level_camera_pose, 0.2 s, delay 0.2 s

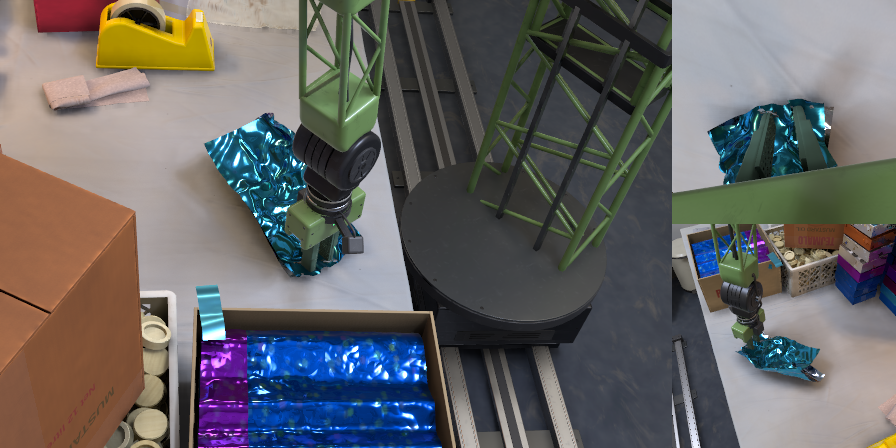R 106 1072 884, 0 100 0, -74 0 -68, 24. Base. Camera 1821, 9 74 67, 99 -13 0
R527768471500600500426500432024 B500500500

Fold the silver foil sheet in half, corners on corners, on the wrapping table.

R526768471500600500426500433024
